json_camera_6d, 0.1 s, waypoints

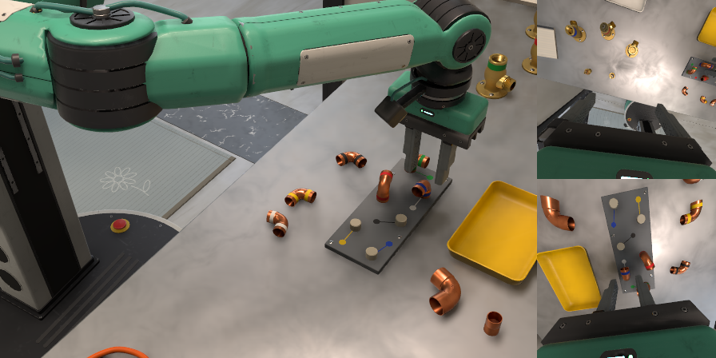R 206 -15 917, 4 72 69, -80 -39 46, 33. L 264 -355 1004, 5 73 69, -52 60 -60, 110. Camera 688, -5 -73 -69
{"right": {"position": [0.206, -0.015, 0.917], "rotation": [-0.596, 0.571, -0.564, -0.802, -0.387, 0.456], "gripper": 0.033}, "left": {"position": [0.264, -0.355, 1.004], "rotation": [0.852, 0.329, -0.406, -0.521, 0.603, -0.604], "gripper": 0.110}}

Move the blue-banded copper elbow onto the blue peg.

{"right": {"position": [0.208, -0.005, 0.928], "rotation": [-0.596, 0.572, -0.564, -0.802, -0.386, 0.456], "gripper": 0.033}, "left": {"position": [0.264, -0.355, 1.004], "rotation": [0.852, 0.329, -0.407, -0.521, 0.604, -0.603], "gripper": 0.110}}
